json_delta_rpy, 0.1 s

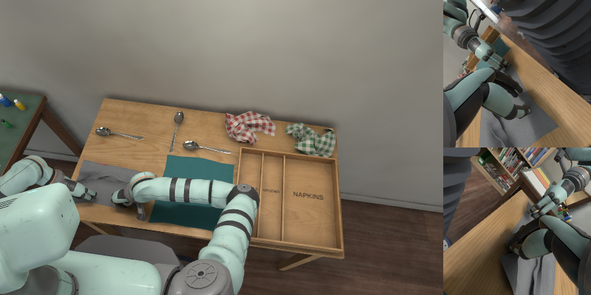R 300 84 15, 0 1 -100, 0 100 1, 0, tips 12 40 102, 19 43 104, 3 44 104. L 300 227 24, 0 -2 -100, 0 100 -2, 28, tips 12 -19 105, 18 -59 105, 4 -59 105. Base. Camera 56 -245 985, 47 3 -88, 13 -99 3

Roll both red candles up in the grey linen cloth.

{"right": {"position": {"x": 0.1, "y": -0.1, "z": 1.3}}, "left": {"position": {"x": -0.4, "y": -0.4, "z": 0.7}, "rotation": {"roll": -0.3, "pitch": 0.0, "yaw": 1.5}, "grip": 0.35}}
